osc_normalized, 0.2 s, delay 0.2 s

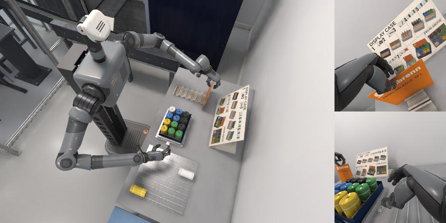R 436 -203 107, 25 78 -57, 96 -12 26, 51, tips 17 13 124, 27 80 125, 6 80 124, -13 40 67. L 662 307 197, 6 -1 -100, -99 10 -7, 20, tips 17 -29 123, 25 -65 124, 6 -65 124, -13 -40 66. Base. Camera 535 -560 1275, -11 47 -88, 97 26 2

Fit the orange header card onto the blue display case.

[0.000, 0.000, 0.000, 0.000, 0.000, 0.000, -0.05, 0.000, 0.000, 0.000, 0.000, 0.000, 0.000, 0.000, 0.000, 0.000, 0.000, 0.000, 0.000, 0.005, 0.000, -0.028, 0.000, 0.000, 0.000, 0.80, 0.000, -0.010, 0.000, 0.000, 0.000, 0.000, 0.000, 0.015, 0.001, 0.000, 0.000, 0.000, 0.000, 0.000, 0.000]
